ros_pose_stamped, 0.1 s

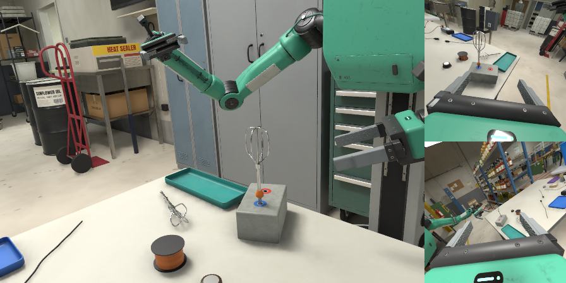R 619 -344 332, 30 95 -7, 91 -31 -27, 110. L 596 214 136, 53 -79 -32, -83 -56 0, 108. Camera 1069 521 329, -53 -79 -29, -81 58 -9
right_pose: {position: {x: 0.6186, y: -0.3438, z: 0.3318}, orientation: {x: -0.645, y: -0.345, z: -0.490, w: 0.474}}
right_gripper: {position: 0.1100}
left_pose: {position: {x: 0.5956, y: 0.2145, z: 0.1358}, orientation: {x: 0.715, y: -0.384, z: 0.516, w: 0.274}}
left_gripper: {position: 0.1084}

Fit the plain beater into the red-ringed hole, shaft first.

right_pose: {position: {x: 0.6184, y: -0.3440, z: 0.3318}, orientation: {x: -0.645, y: -0.345, z: -0.490, w: 0.474}}
left_pose: {position: {x: 0.5954, y: 0.2148, z: 0.1348}, orientation: {x: 0.714, y: -0.384, z: 0.516, w: 0.276}}
